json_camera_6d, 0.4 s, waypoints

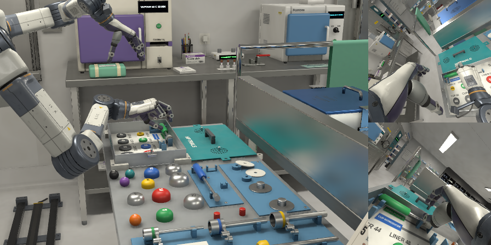R -69 0 1556, 66 65 37, 71 -71 -3, 27, tips 15 26 124, 24 68 125, 6 68 125, -10 41 61, -22 40 54. L -202 -225 1552, 1 96 29, -88 14 -45, 96, tips 15 12 123, 21 -106 124, 4 -106 125, -13 -107 122, -28 -104 102. Base. Camera 526, -1 -96 -29
{"right": {"position": [-0.069, 0.000, 1.556], "rotation": [-0.242, -0.278, 0.930, 0.707, -0.707, -0.027], "gripper": 0.027, "thumb": [0.015, 0.026, 0.124], "index": [0.024, 0.068, 0.125], "middle": [0.006, 0.068, 0.125], "ring": [-0.010, 0.041, 0.061], "little": [-0.022, 0.040, 0.054]}, "left": {"position": [-0.202, -0.225, 1.552], "rotation": [0.471, 0.250, -0.846, -0.882, 0.141, -0.450], "gripper": 0.096, "thumb": [0.015, 0.012, 0.123], "index": [0.021, -0.106, 0.124], "middle": [0.004, -0.106, 0.125], "ring": [-0.013, -0.107, 0.122], "little": [-0.028, -0.104, 0.102]}, "base": [0.000, 0.000, 0.000]}

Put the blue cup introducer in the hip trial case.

{"right": {"position": [-0.019, 0.037, 1.417], "rotation": [-0.237, -0.285, 0.929, 0.874, -0.479, 0.076], "gripper": 0.027, "thumb": [0.015, 0.026, 0.124], "index": [0.024, 0.068, 0.125], "middle": [0.006, 0.068, 0.125], "ring": [-0.010, 0.041, 0.066], "little": [-0.021, 0.039, 0.058]}, "left": {"position": [-0.202, -0.225, 1.552], "rotation": [0.472, 0.251, -0.845, -0.882, 0.142, -0.450], "gripper": 0.096, "thumb": [0.015, 0.012, 0.123], "index": [0.021, -0.106, 0.124], "middle": [0.004, -0.106, 0.125], "ring": [-0.013, -0.107, 0.122], "little": [-0.028, -0.104, 0.102]}, "base": [0.000, 0.000, 0.000]}
